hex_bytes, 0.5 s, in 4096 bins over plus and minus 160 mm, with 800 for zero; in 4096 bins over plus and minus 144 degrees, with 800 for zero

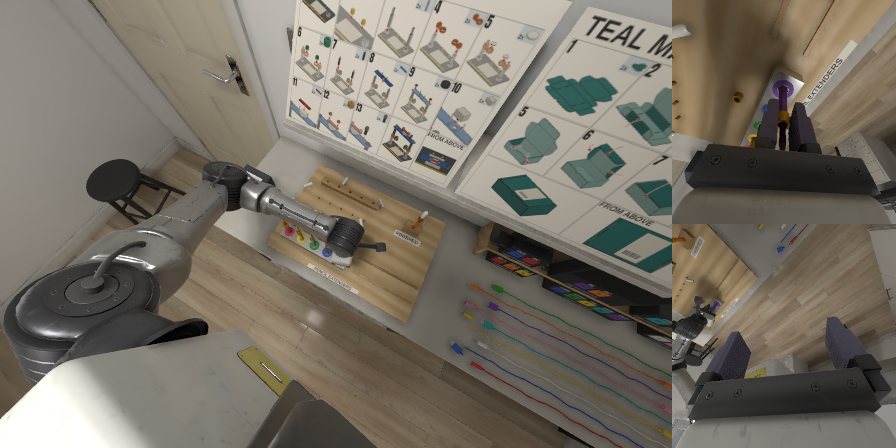R 348 218 -143, 0 100 0, 50 0 -87, 94. L 23 686 165, 0 100 0, -21 0 -98, 16. Base. Head 37 69. Camera 813, 0 93 36, 100 0 0

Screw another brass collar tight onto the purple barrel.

8008008008008008000007D08588038027FDB68FED800800800800800
